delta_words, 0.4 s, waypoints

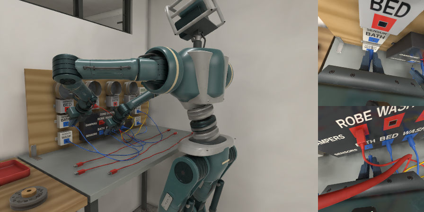R -311 325 1193, -56 74 38, 56 0 83, 11. L -450 235 1016, -58 71 40, 57 0 82, 11. Base. Camera 1188, 0 13 99, 100 -2 0

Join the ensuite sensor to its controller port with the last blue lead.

R left 6 down 1 near 1 tipaway 0 close 11 L left 4 away 4 tipaway 0 close 11 B500500500
